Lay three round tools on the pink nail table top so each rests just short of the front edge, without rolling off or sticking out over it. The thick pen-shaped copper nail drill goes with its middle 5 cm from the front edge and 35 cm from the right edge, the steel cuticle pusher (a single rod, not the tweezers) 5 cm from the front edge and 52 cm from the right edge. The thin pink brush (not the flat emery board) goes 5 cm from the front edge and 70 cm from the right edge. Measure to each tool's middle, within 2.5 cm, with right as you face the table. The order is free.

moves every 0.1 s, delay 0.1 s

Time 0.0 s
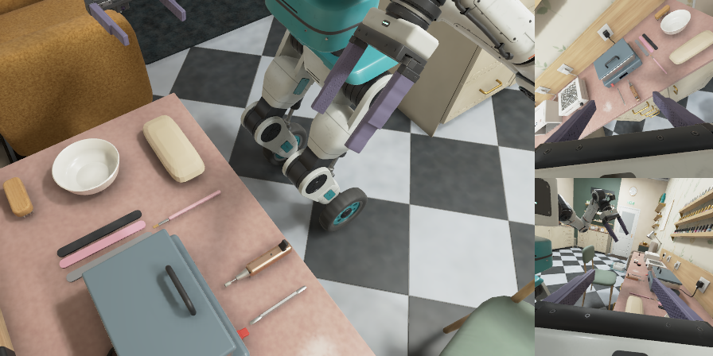C555 R437637437567511427427494432128e435658541 L520623357450573454473538589128e613620385

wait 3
L499501500501500501500
L497503499502499501500
L496504499503499501500e497505497
L495504499503499502500e495506497
L494505499504498503500e496506498
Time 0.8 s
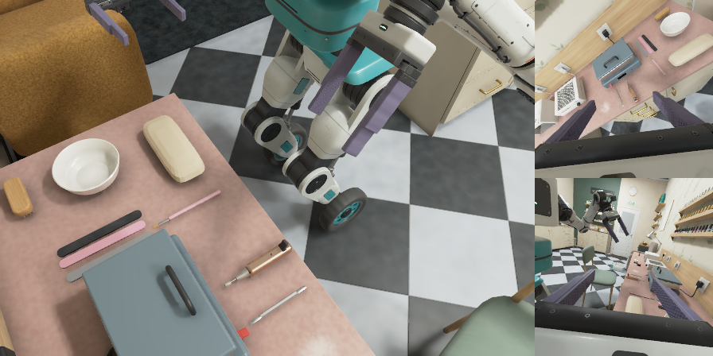C555 R437638437567511427427494432128e435658541 L518624356449574456471534590128e611621384

L493506499505498503500e496506498
L492507499505499503500e496506499
L491508500506499503500e494507498
L489509500506498503500e492508496
L487510500506498503500e491508495
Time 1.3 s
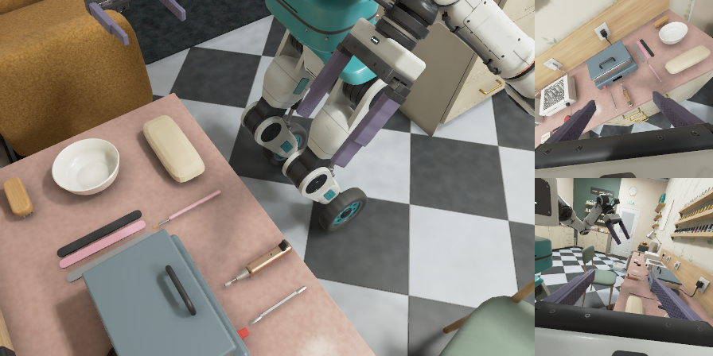C555 R437637437567511426427494432128e435658542 L513628356446575462467522592128e608625382

L486511500507498504500e491509496
L485511501508498504500e491509496
L484511502508498503500e490508495
L482512503508498503500e487509494
L481513504508499503500e488509495
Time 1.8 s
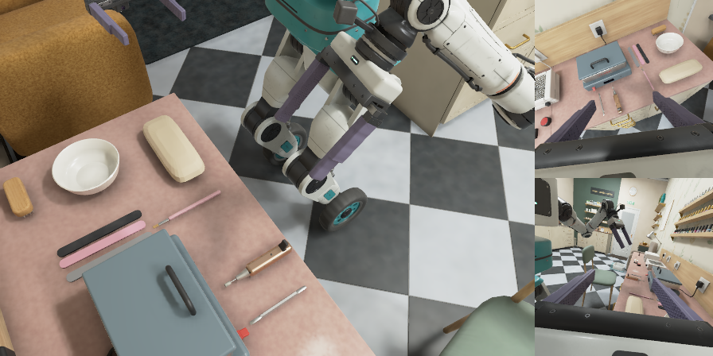C555 R437637437567511426427494432128e435658541 L504635357442577471462506592128e603629379

L480512504508499503500e486508494
L478513505508499502500e484508493
L477514506507499502500e483507493
L477513507507499501500e484507493
L477513509507499501500e482506493
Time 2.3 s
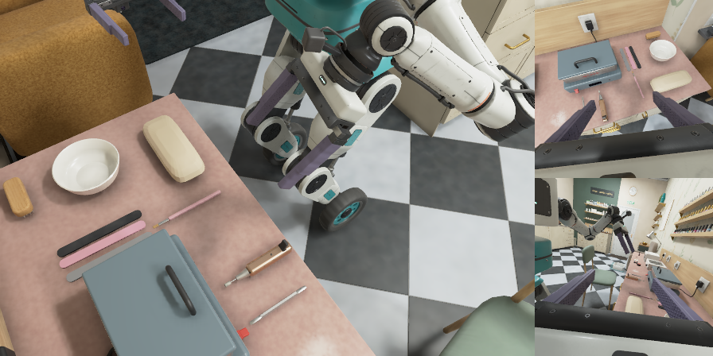C555 R437637437567511426427494432128e435658541 L492642360440578482460491591128e594633375

L476513509506499500500e482504492
L477514510506499500500e482503493
L477514510505499499500
L478514510504500499500e482500493
L479514509504500499500e483498493
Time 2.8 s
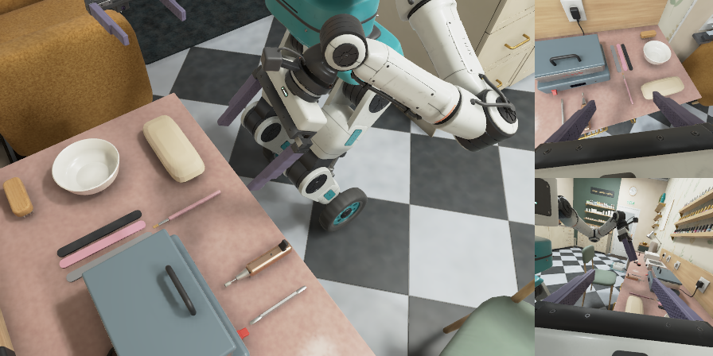C555 R437637437567511426427494432128e435658541 L479650364442581488458483589128e584633370

L480514509503499498500e483495492
L482513508502499497500e483493492
L484513508502499497500e485492493
L485513506501499497500e486491493
L487513504500499497500e486491494
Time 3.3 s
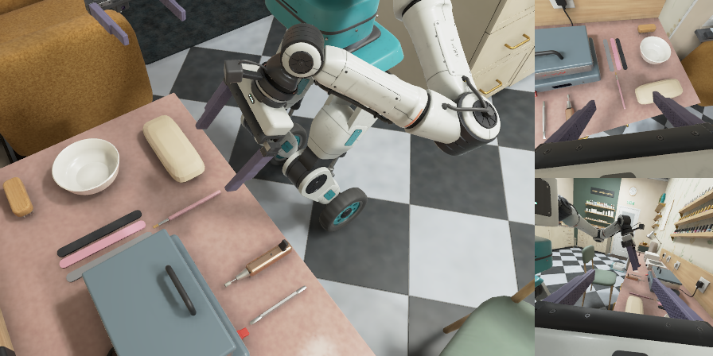C555 R437637437567511427427494432128e435658541 L469658369447584491455481587128e574629366

L489513503499498497500e487491495
L490512501499498497500e488490495
L492511499498498497500e489489495
L494511498497498497500e490487495
L495510497498498497500e491488496
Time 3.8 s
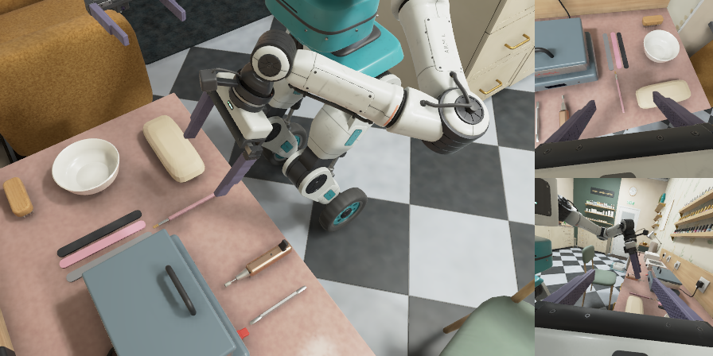C555 R437638437567511427427494432128e435658541 L464665369453587486451487586128e567624363

L496509495498498497500e492491497
L497508494497498497500e492490497
L498507494497498497500e493489497
L499506494497498498500e494491498
L500506494497498498500e496492498
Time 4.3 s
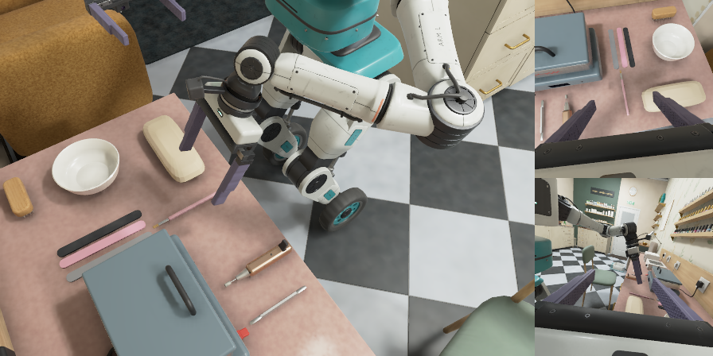C555 R437637437567511427427494432128e435658541 L462669366459589480447495584128e563618361

L500505494498498498500e496492498
L500504494498498499500e496493499
L501503495498498499500e498494499
L501502496e497496500
L500501497499500499500e500497499
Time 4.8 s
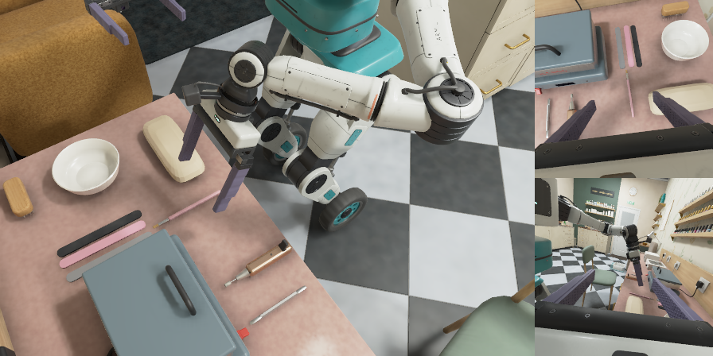C555 R437637437567511427427494432128e435658541 L463671363462589475444499583128e561615360

L500501498
hold
L500500500500499500500
hold
hold
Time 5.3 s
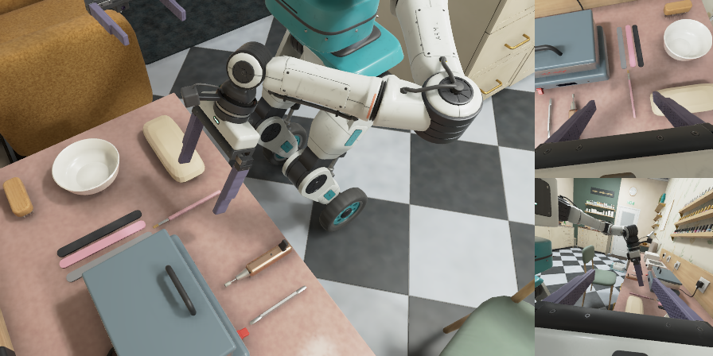C555 R437637437567511427427494432128e434658541 L463672362463589474443500582128e561614360

L498504498500500500460
L494508497500500500460
L490515498500500500460
L487520498
L486525500499500500460
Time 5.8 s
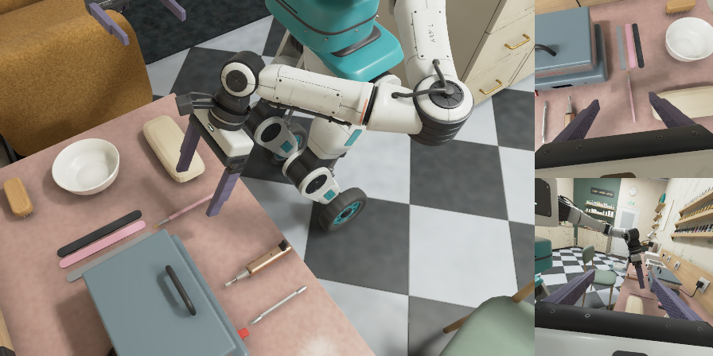C555 R437637437567511427427494432128e434658541 L459678361463589475443500582089e557617361

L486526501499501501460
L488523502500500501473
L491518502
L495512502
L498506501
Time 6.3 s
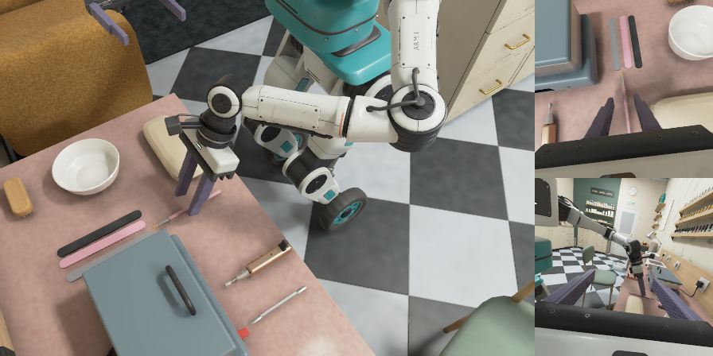C555 R437637437567511427427494432128e434658541 L453689362463589474443500582044e551623362

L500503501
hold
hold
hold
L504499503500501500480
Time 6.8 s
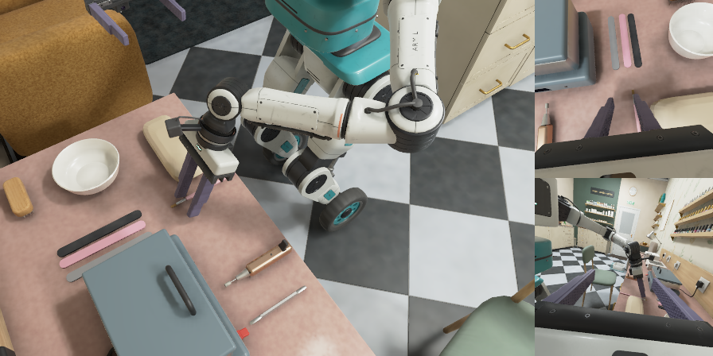C555 R437637437567511427427494432128e434658541 L453690362462589474443500582044e551623362

L509498506
L515498511
L520499516
L521499520e512496499
L518500521
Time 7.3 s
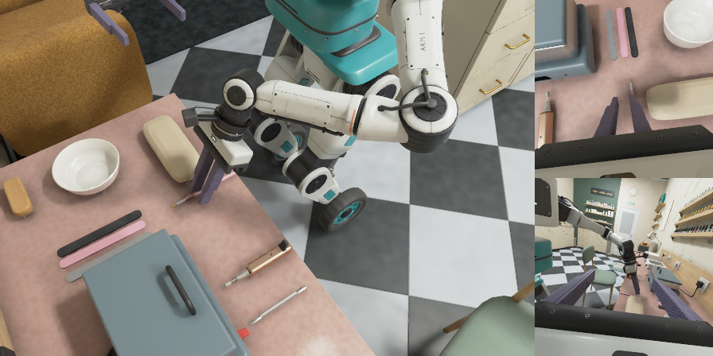C555 R437637437567511427427494432128e434658541 L461689369462589474444500583024e558622362

L512501519
L508505516
L503508511
L501511506
L500510502
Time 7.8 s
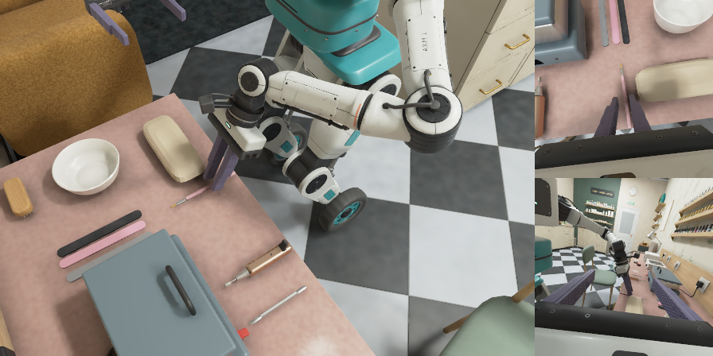C555 R437637437567511427427494432128e435658541 L465692377462589474444500583024e558624362

L500508500
hold
hold
L500501500500500500476
hold
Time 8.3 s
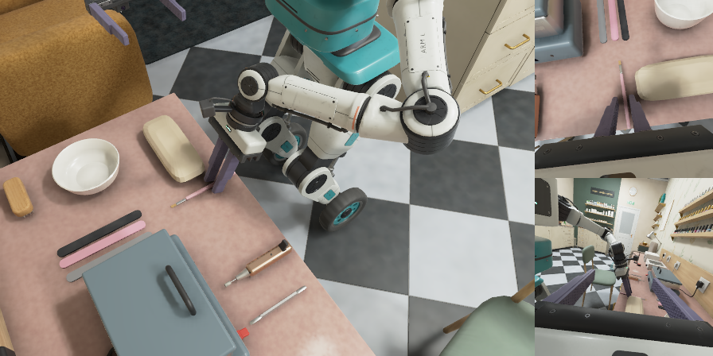C555 R437637437567511427427494432128e435658541 L465694377462589474444500583024e558624362

hold
hold
hold
hold
hold
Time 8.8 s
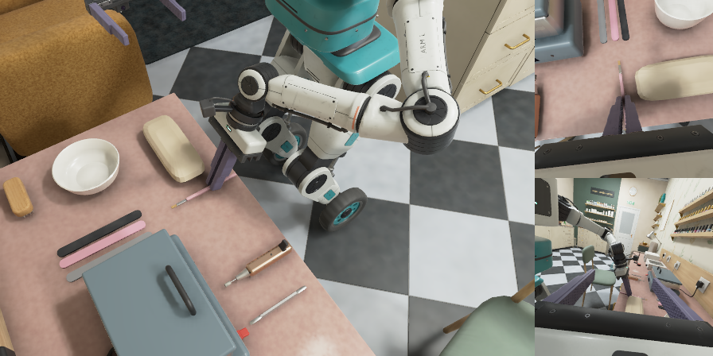C555 R437637437567511427427494432128e435658541 L465694377462589474444500583006e558624362

L500497500
L501492499
L503487498
L505485498
L505486498
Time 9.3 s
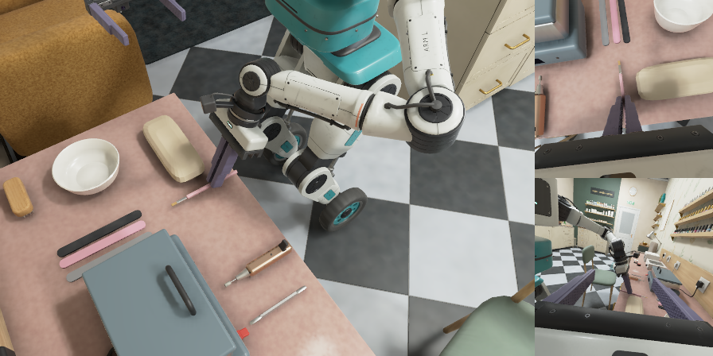C555 R437637437567511427427494432128e435658541 L467689376462589474444500583006e560622362

L504490498
L502495499
hold
hold
L501492498500497500500
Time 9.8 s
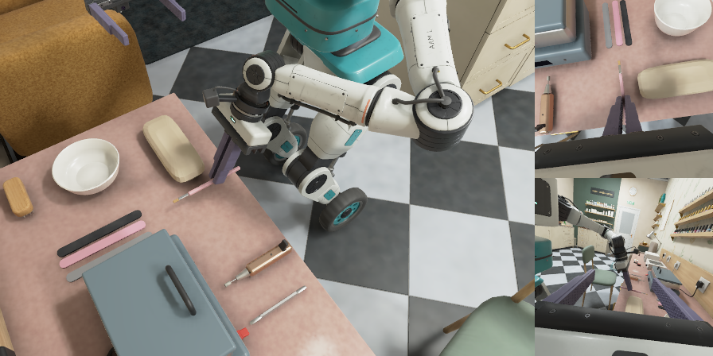C555 R437637437567511427427494432128e435658541 L468686376462589474444500583006e561621361

L502485496500494500500
L506483492500490499500
L509485485500485500500
L514492478500482500500
L519498471500481500500e510493499
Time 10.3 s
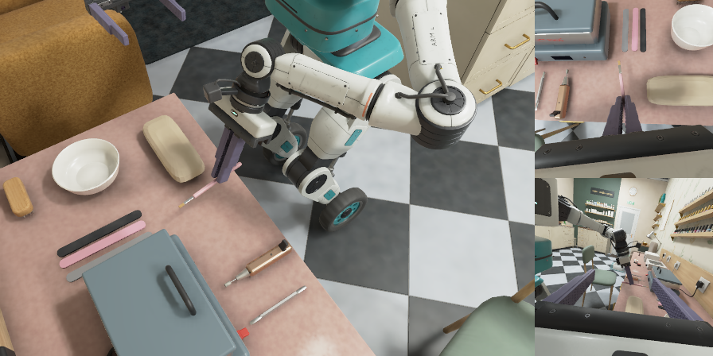C555 R437637437567511427427494432128e435658541 L472679369469589467427500568006e562619361

L522500466500482500500
L524500463500482500500
L525500463499481499500
L525500463499481499500
L524500463500482500500
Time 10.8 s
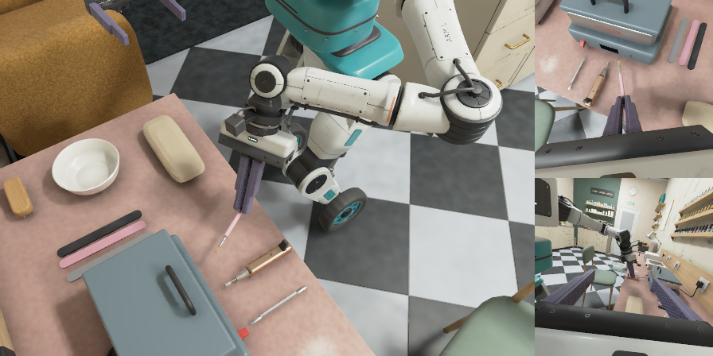C555 R437637437567511427427494432128e434658541 L486679349483589458407500537006e570616361

L525500463500482500500
L525500463499482500500
L525500463499482500500
L525500463500482500500
L525499464500482500500
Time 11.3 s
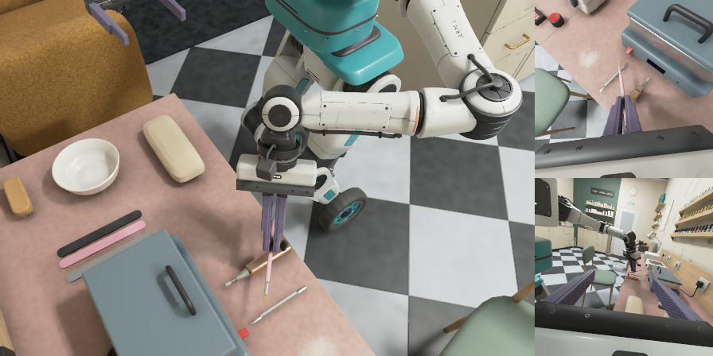C555 R437637437567511426427494432128e434658541 L500679329499589455400500503006e576614362

L525499464499481500500e502495500
L524501464499481500500
L523507465499482500500
L523513468500482500500
L520517473500482500500
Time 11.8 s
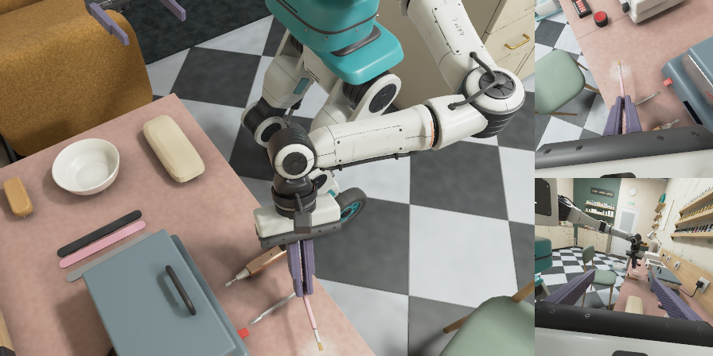C555 R437638437567511426427494432128e435658542 L514682310515589457406500467006e575614362

L517520478499483500500
L511520485499485500500
L507518492499487500500
L504515497499492500500
L501511499
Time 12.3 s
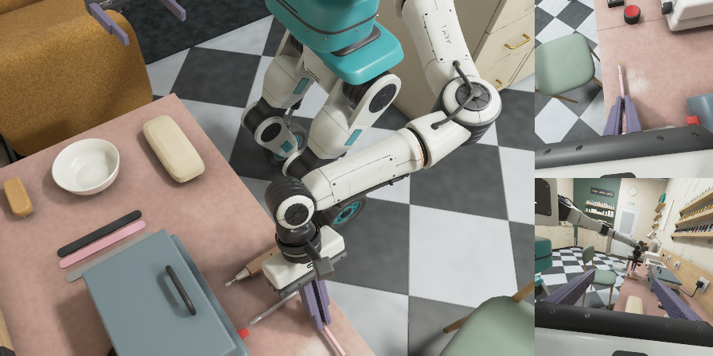C555 R437637437567511427427494432128e435658541 L520692302526589462417500444006e569618362

L500507500500500500500
L500504500
hold
hold
L499501500500500500521
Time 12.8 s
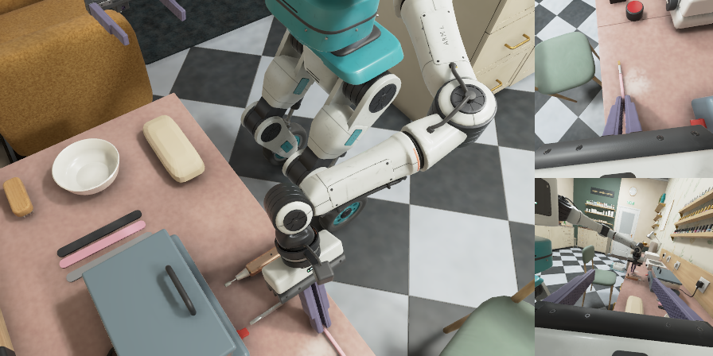C555 R437637437567511427427494432128e435658541 L520694302526589462417500443006e568619362

hold
hold
L500501500
hold
hold
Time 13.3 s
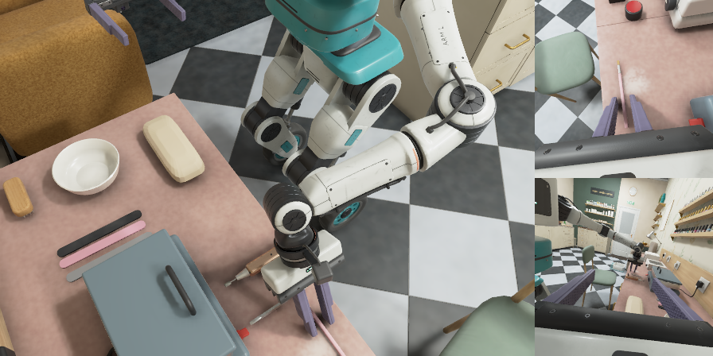C555 R437637437567511427427494432128e435658541 L520694302525589462417499444027e568619362

hold
hold
L501491500
L501481500501502500500
L498474501500506500500
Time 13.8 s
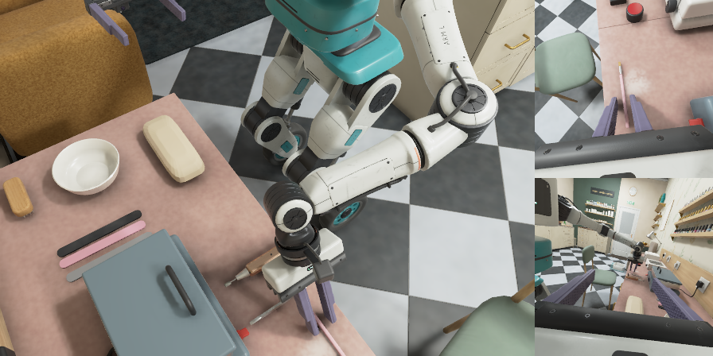C555 R437637437567511427427494432128e435658541 L520690302525589462417500445027e569618362

L496475502500511500500
L493484504500515500500
L492494507500517500534
L490499510500518500500
L489500512500518500500
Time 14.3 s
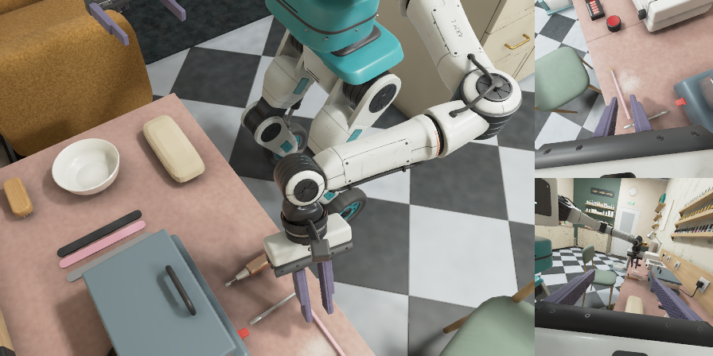C555 R437637437567511427427494432128e435658541 L516683306513589456405500470027e577614362

L488500513500518500500
L488500513500518500500
L487500514501519500500
L487500514501519500500
L487501515500518500500
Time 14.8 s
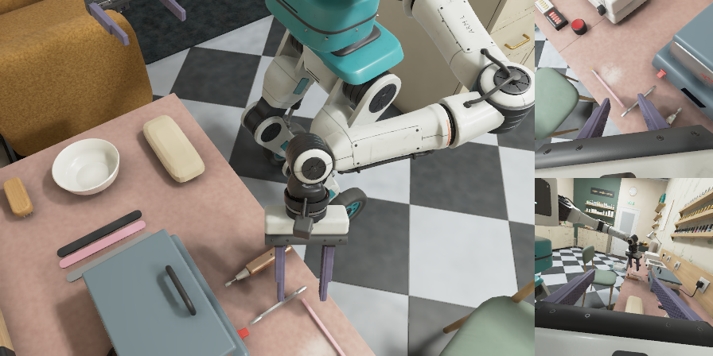C555 R437637437567511427427494432128e435658541 L509682313497589454400500506061e583612364

L488501515500518500500
L487500515500518500500
L487500515501518500500
L488500515501518500500
L488500515500518501500
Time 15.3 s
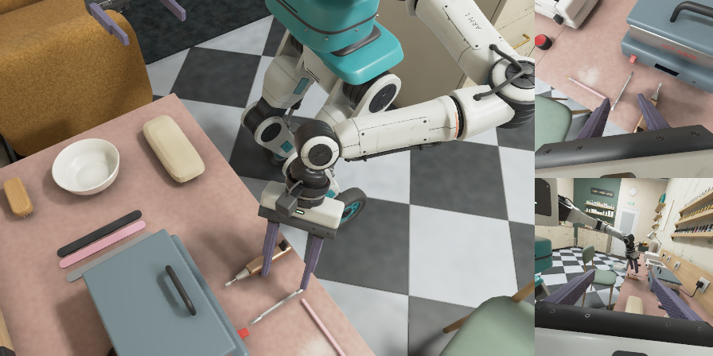C555 R437637437567511427427494432128e435658541 L502683321482589458408500540061e587611365

L488502515500518500500
L488504515500518500500
L488505515500518500500
L490506514501518500500
L492506511501518500500
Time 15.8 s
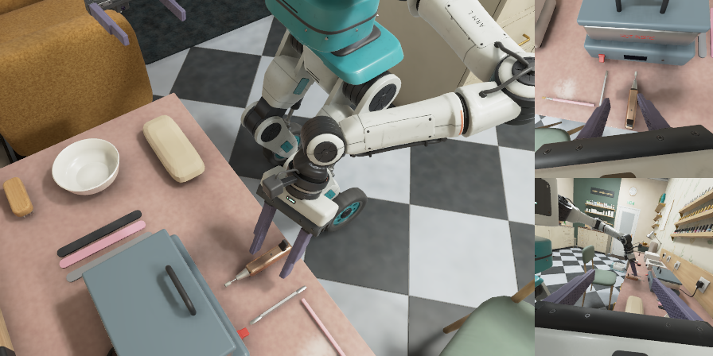C555 R437637437567511427427494432128e435658541 L495685330469589467428500569061e589610366

L494505507500517500500
L497503504500512500500
L499501502500507500500
L499500501
hold
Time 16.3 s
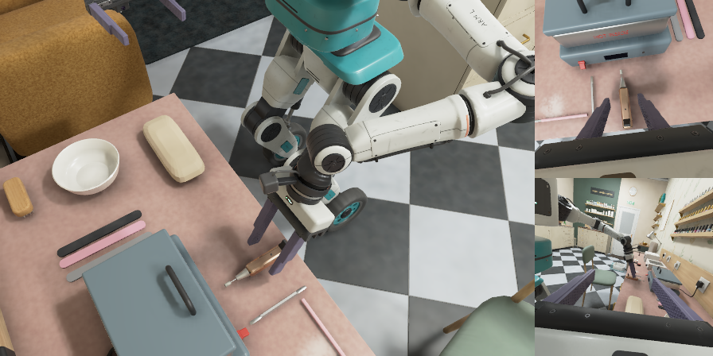C555 R437637437567511427427494432128e435658541 L493686332463589474443501582061e590610367

hold
L500505500500500500488
L499510500
L499513499500499500500
L499513500
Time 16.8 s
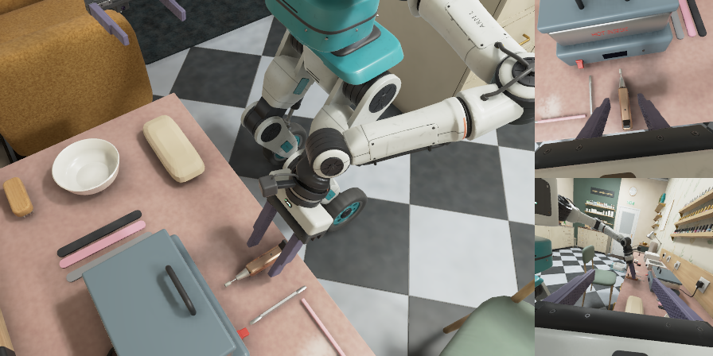C555 R437637437567511427427494432128e435658541 L493690332463589474443500582053e589611366

L500511500
L500508500
hold
hold
hold
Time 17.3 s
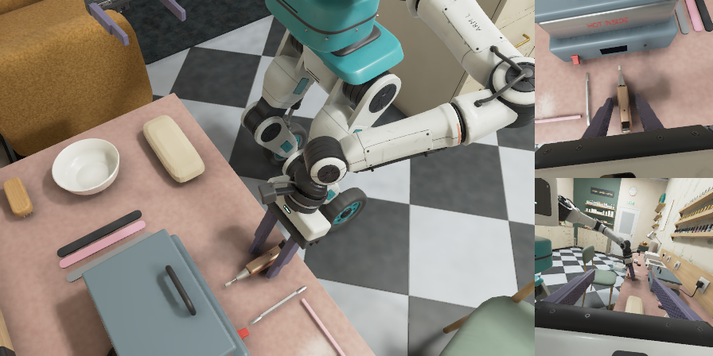C555 R437637437567511427427494432128e435658541 L493694332463589474442500582049e588612366

L501500500500500500460
L500500500500500500460
L500500500500500500460
L500500500500500500463
hold
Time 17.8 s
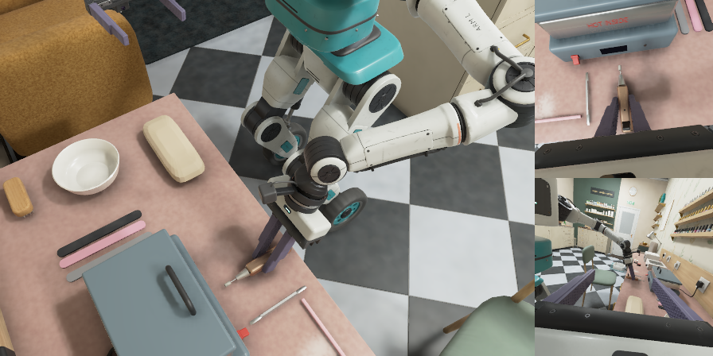C555 R437637437567511427427494432128e435658541 L493694332463589474442500582023e588612366

hold
L501497500
L502493501
L502488502
L504485503
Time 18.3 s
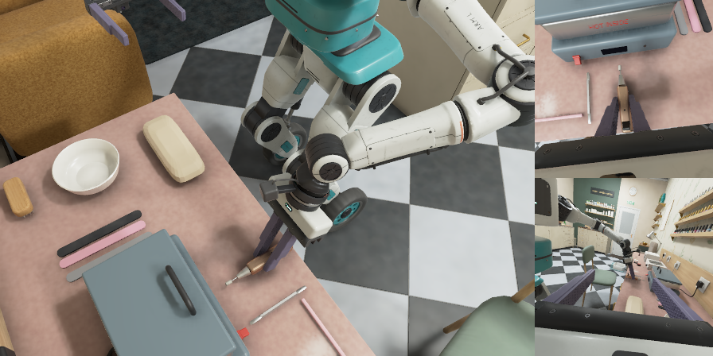C555 R437637437567511427427494432128e435658541 L494691332463589474442500582023e589611367

L505485503
L504488502
L502492502
hold
hold
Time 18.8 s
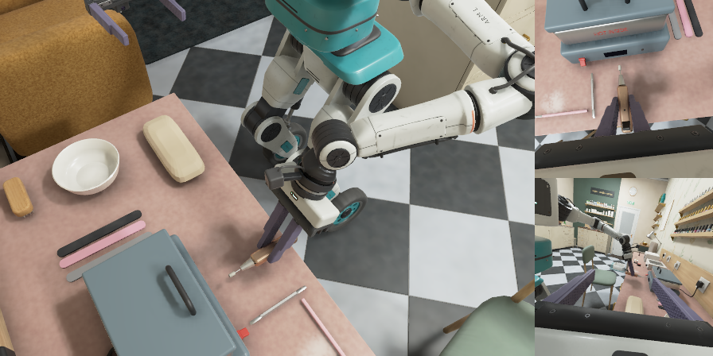C555 R437637437567511427427494432128e435658541 L496685334463589474442500582023e592608368

hold
L499489501500503500500
L499478502500506500500
L498473505500510500500
L496474507500514500500
